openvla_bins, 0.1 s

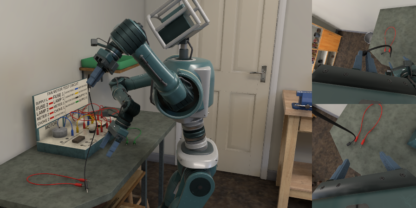R -215 195 1412, -53 85 0, -41 -25 88, 90. L -240 -80 1221, -56 82 -15, 19 30 93, 11. Base. Camera 701, 1 -96 -27

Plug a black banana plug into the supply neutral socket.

130 132 120 128 126 130 209 128 121 126 128 128 128 1 128 128 128
